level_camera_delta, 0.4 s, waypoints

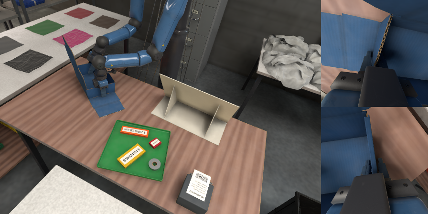R -381 839 1129, -42 89 -18, -55 -9 83, 24. L -253 848 920, 0 100 0, -54 0 84, 22. Base. Camera 863, 9 70 70, 99 -12 0

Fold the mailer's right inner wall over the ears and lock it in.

R498502498490502497500 L498499498500500500500 B500500501
